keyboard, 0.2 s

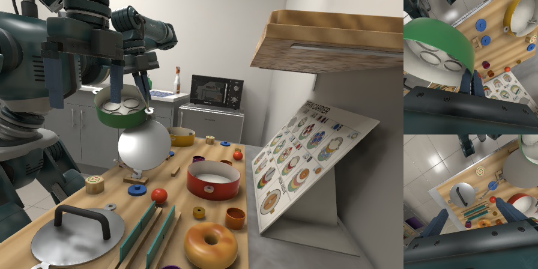R -195 63 403, 0 100 0, 42 0 91, 110. L -159 81 669, 28 96 4, 77 -25 59, 4. Base. Camera 1127, 3 26 97, 99 -11 0

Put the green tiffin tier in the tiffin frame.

L> f4 w1 x4
